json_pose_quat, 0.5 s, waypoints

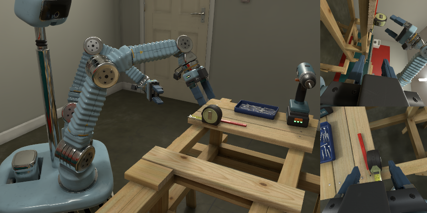R 568 -251 894, 36 -41 -84, -75 -67 0, 72. L 452 2 819, 9 -100 1, 0 1 100, 44. Camera 104 -1249 1303, 25 89 -38, 96 -26 2
{"right": {"position": [0.568, -0.251, 0.894], "rotation": [0.117, 0.875, -0.392, 0.260], "gripper": 0.072}, "left": {"position": [0.452, 0.002, 0.819], "rotation": [0.709, 0.704, 0.033, 0.033], "gripper": 0.044}}

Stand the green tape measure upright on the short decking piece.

{"right": {"position": [0.573, -0.258, 0.875], "rotation": [0.117, 0.874, -0.394, 0.257]}, "left": {"position": [0.452, 0.002, 0.820], "rotation": [0.709, 0.704, 0.032, 0.033]}}
